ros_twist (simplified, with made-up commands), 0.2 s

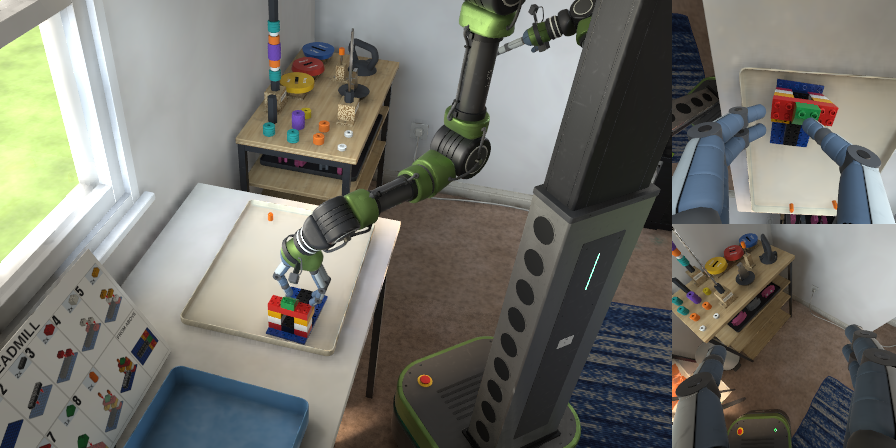R 512 -273 362, 72 1 -69, 1 -100 0, 126, tips 0 -75 146, 12 74 147, -12 74 147. L 54 609 136, 0 0 -100, 67 75 0, 40, tips 0 29 146, 12 -28 147, -12 -27 146. Base. Camera -880 1024 1166, 69 -36 -63, -44 -90 4

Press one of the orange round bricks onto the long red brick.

right_twist: {linear: {x: 0.000, y: 0.000, z: 0.000}, angular: {x: 0.00, y: 0.00, z: 0.00}}
right_gripper: {position: 0.126}
right_thumb: {thumb_x: 0.000, thumb_y: 0.000, thumb_z: 0.000}
right_index: {index_x: 0.000, index_y: 0.000, index_z: 0.000}
right_middle: {middle_x: 0.000, middle_y: 0.000, middle_z: 0.000}
left_twist: {linear: {x: 0.043, y: -0.006, z: -0.002}, angular: {x: 0.00, y: 0.00, z: -0.05}}
left_gripper: {position: 0.031}
left_thumb: {thumb_x: 0.000, thumb_y: -0.022, thumb_z: 0.002}
left_index: {index_x: 0.000, index_y: 0.031, index_z: 0.000}
left_middle: {middle_x: 0.000, middle_y: 0.021, middle_z: 0.005}
cmd_vel: {linear: {x: 0.000, y: 0.000}, angular: {z: 0.00}}
